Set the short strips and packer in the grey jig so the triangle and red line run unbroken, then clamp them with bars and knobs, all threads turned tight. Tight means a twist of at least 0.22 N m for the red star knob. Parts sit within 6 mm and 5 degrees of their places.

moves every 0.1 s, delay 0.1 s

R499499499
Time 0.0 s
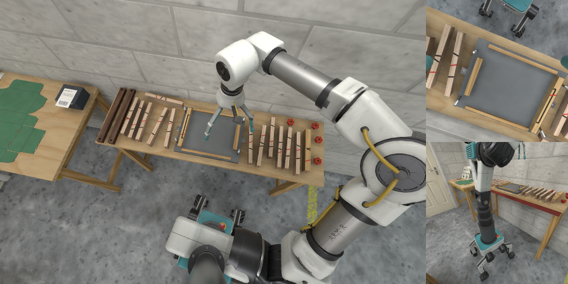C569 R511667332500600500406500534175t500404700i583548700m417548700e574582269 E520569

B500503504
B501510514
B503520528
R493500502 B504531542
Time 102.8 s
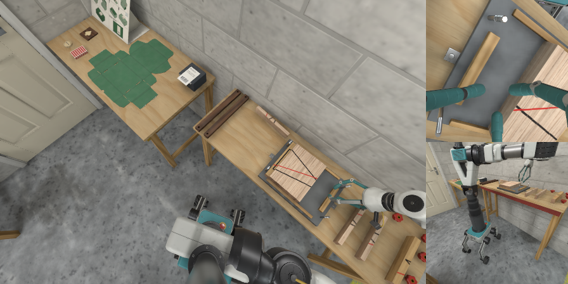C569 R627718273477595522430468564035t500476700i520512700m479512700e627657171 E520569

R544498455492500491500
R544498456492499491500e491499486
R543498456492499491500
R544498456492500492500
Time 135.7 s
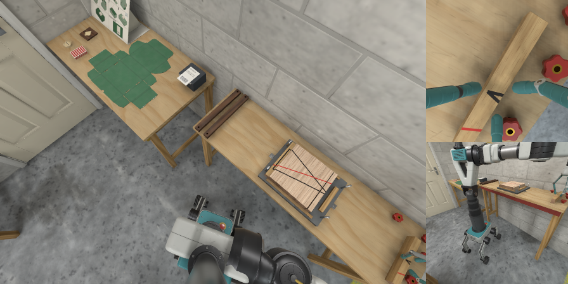C569 R693734210500600500573500432045t500471699i525515700m475514700e619657159 E520569

R499503500
hold
hold
hold
Rt500513501i496498500m503498500
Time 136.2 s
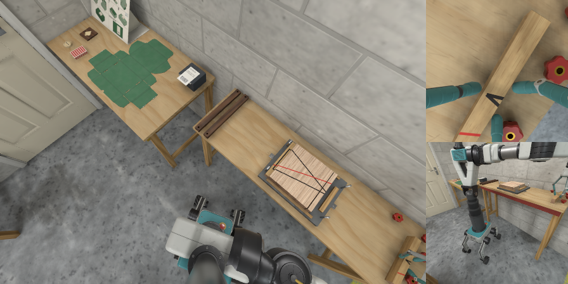C569 R694735210500600500573500432045t500471699i525515700m475514700e619657159 E520569

Rt500517499
Rt500519498i497498500
Rt500523494i497496499m503497499
Rt500525492i495492499m505493499
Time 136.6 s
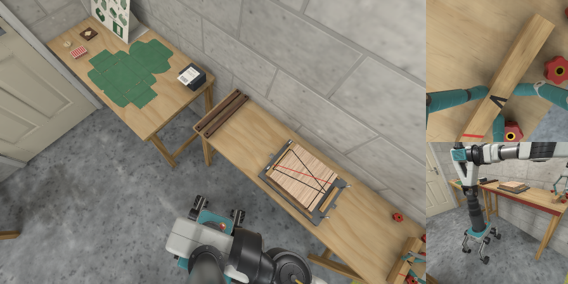C569 R694735210500600500573500432036t500484700i523518700m477518700e619657159 E520569

Rt500527490i494486498m506487498
Rt500526489i493479496m508479496
Rt500526489i491473494m509473495
Ri488471492m512471493
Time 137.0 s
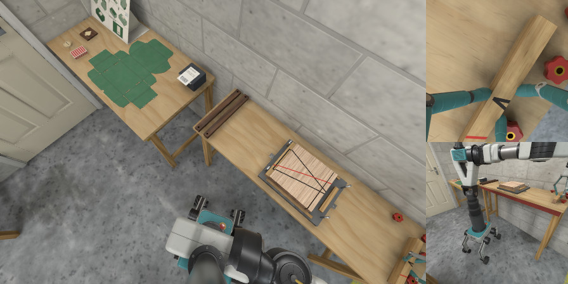C569 R694735210500600500573500432035t500485699i523517700m478518700e619657159 E520569

hold
hold
hold
R498485500
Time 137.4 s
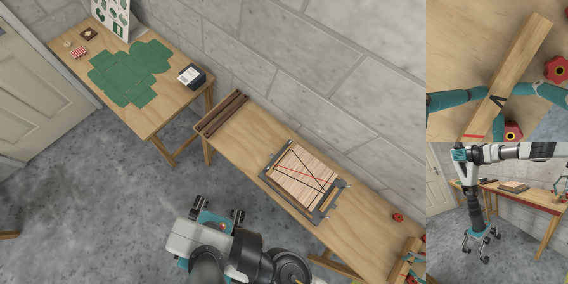C569 R694735210500600500573500432034t500482700i523514700m478514700e619657159 E520569

R498470500e503499503
R498454500e502497503
R497447501e505496506
R494445503500505501500e506494508
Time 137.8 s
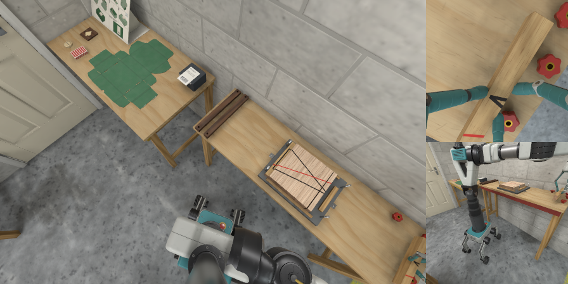C569 R693723210500600500573500432034t500482700i522514700m478514700e619656159 E520569

R490447509501513502500e508495510
R481462516501526503500e505493507
R473478524501538505500e503491505
R468492529501545506500
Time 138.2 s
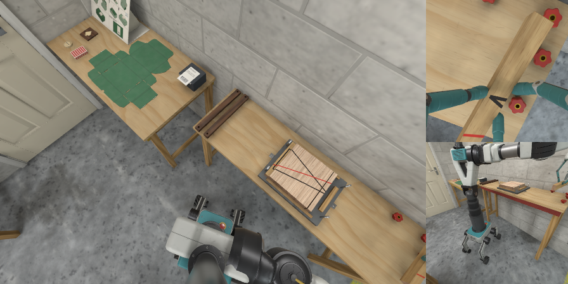C569 R690709214498600501558502419034t500482700i522514700m478514700e620655161 E520569

R466496531500547507500
R466498531500548507500
R466498530499548507500
R466499531498548508500e504503505
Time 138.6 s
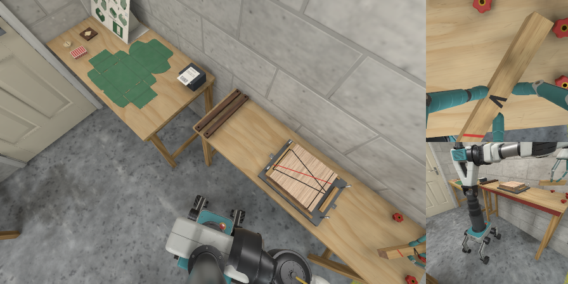C569 R678708225492600504505505400034t500482700i522514700m478514700e620652161 E520569

R466499530498548509500e505504506
R466499531497548509500e505505506
R467499530496548509500
R466498531495548509500
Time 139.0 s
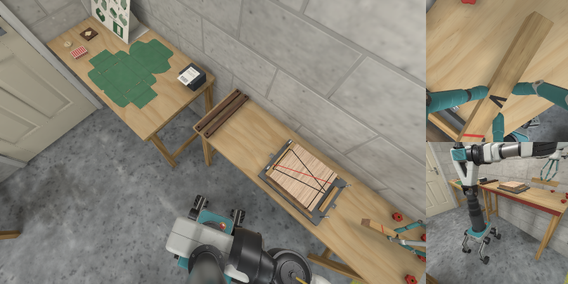C569 R666709237485599508449499414034t500482700i522514700m478514700e621654162 E520569

R467498531494548510500
R467498531494548510500
R466499530493547511500e506501509
R466499530492547511500e506503509
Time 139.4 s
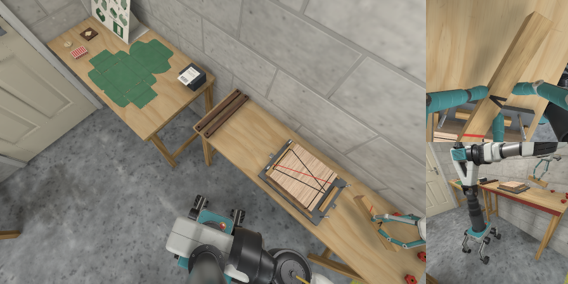C569 R654709248479597511411486457034t500482700i522514700m478514700e623653165 E520569

R466499530491547512500
R467498530491546512500
R466498530490546512500
R466499530489546513500
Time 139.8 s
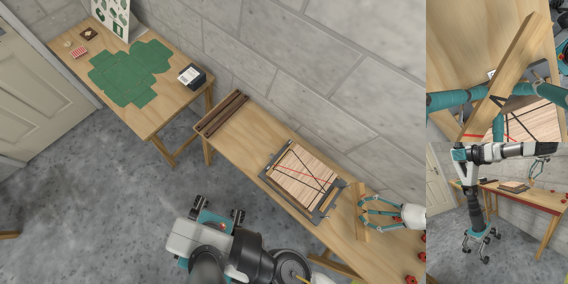C569 R643709259473595514405471513034t500482700i523514700m478514700e625653168 E520569

R466503530489544513500
R470515526491536511500
R475527519493526508500e503502505
R483533511496515504500e502503504
